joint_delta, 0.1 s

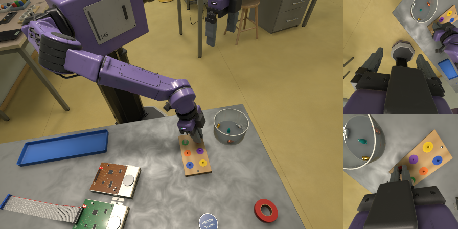R joints 101 11 50 67 -56 -55 44, 643 -66 37, 26 10 -96, 36 -93 0, 11. L joints 150 -4 14 74 23 -90 41, 562 137 317, 0 0 -100, 0 -100 0, 94. Torso joints 730. Camera 899 -361 643, -51 39 -76, 69 72 -10

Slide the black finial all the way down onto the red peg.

R494497498496498505498489
